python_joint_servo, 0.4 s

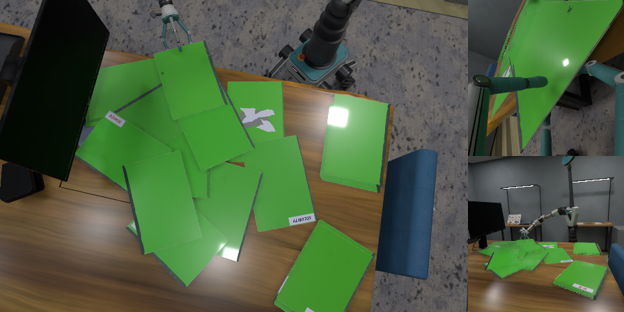R joints 65 56 -97 50 3 68 -123, 691 -316 20, 36 88 -29, -11 -27 -96, 42, tips 0 -4 192, 33 19 199, -33 20 199. Torso joints 261. Base. Camera 1064 475 1418, -17 -18 -97, -76 65 1
arm.servo_j([1.143, 0.974, -1.690, 0.877, 0.045, 1.183, -2.151])
arm.gripper.move(0.042)
arm.move_thumb(0.000, -0.004, 0.192)
arm.move_index(0.033, 0.019, 0.199)
arm.move_middle(-0.033, 0.020, 0.199)
torso.move(0.261)
base.move(0.000, 0.000, 0.000)

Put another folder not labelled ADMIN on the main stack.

arm.gripper.move(0.049)
arm.move_thumb(0.000, 0.019, 0.185)
arm.move_middle(-0.033, 0.019, 0.199)
